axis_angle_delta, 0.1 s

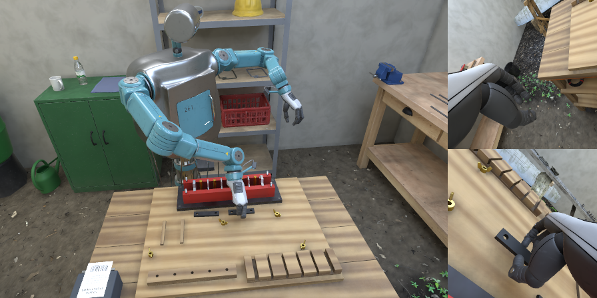R 518 -165 899, 1 0 -100, 75 -66 1, 8, tips 18 30 107, 18 62 108, 6 43 64. L 421 331 1057, 0 0 -100, -100 0 0, 23, tips 15 -28 124, 22 -66 125, 5 -66 125. Base. Camera 1002 -763 1716, -57 60 -56, 74 67 -3

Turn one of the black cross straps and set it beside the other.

right position: -1.6 -1.8 0.5; rotation: 0.00 0.00 1.00 9.5; gripper: 0.0; thumb: -0.1 0.4 -0.3; index: 0.1 -0.7 -0.3; middle: 0.0 0.1 -0.2
left position: 0.0 0.0 0.0; gripper: 2.4; thumb: 0.0 0.0 0.0; index: 0.0 0.0 0.0; middle: 0.0 0.0 0.0
base: 0.0 0.0 0.0
